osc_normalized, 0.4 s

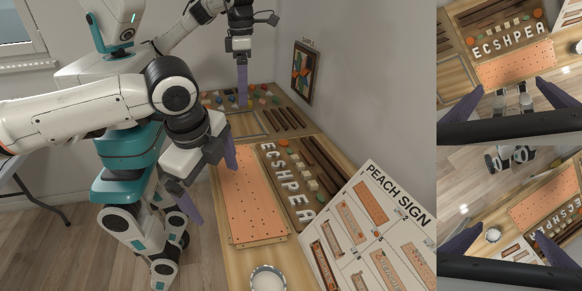R 377 -381 272, 12 23 -96, 48 84 26, 128. L 439 -28 337, 0 0 -100, 0 -100 0, 128. Base. Camera 437 -747 635, -10 82 -56, 99 7 -8

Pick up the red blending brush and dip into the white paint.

[0.332, -0.329, -0.139, 0.475, -0.018, -0.924, -1.00, 0.000, 0.000, 0.000, 0.000, 0.000, 0.000, -1.00, 0.000, 0.000, 0.000]
